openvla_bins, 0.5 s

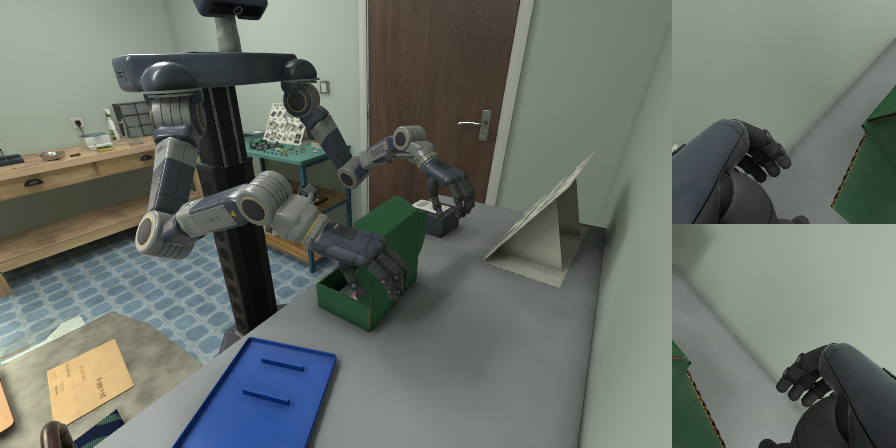R 71 106 527, 37 87 33, 89 -23 -40, 47, tips 15 16 124, 21 78 125, 4 78 125, -13 78 122, -28 80 110. L 286 -29 789, 22 96 15, -45 -4 89, 47, tips 15 -16 124, 21 -78 125, 4 -78 126, -12 -78 121, -27 -80 109. Base. Camera 1305, -5 -90 -44

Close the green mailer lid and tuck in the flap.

131 131 141 128 128 128 125 128 128 128 128 128 128 128 128 128 128 128 128 128 128 128 122 136 120 128 128 128 125 128 128 128 128 128 128 128 128 128 128 128 128 128 128 128 128 128 128
